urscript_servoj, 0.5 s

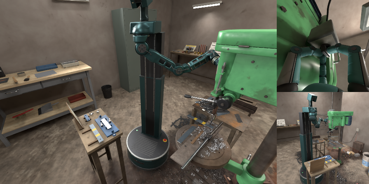R joints -116 51 70 -72 -92 27, 20 647 1289, 56 77 31, -57 8 82, 9, tips 0 -9 133, 18 10 135, -8 4 134. Torso joints 717. Base. Camera 981 447 1503, -77 -43 -47, -47 88 -4
servoj([-2.0230, 0.8979, 1.2238, -1.2540, -1.6089, 0.4746])
rq_move(240)
set_thumb([0.000, -0.009, 0.133])
set_index([0.018, 0.010, 0.135])
set_middle([-0.008, 0.004, 0.134])
set_torso([0.717])
set_base([0.000, 0.000, 0.0000])

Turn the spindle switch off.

servoj([-2.0365, 0.9084, 1.2111, -1.2428, -1.6242, 0.5241])
rq_move(218)
set_thumb([0.000, -0.020, 0.135])
set_index([0.024, 0.014, 0.136])
set_middle([-0.017, 0.010, 0.135])
set_base([0.000, 0.000, 0.0005])
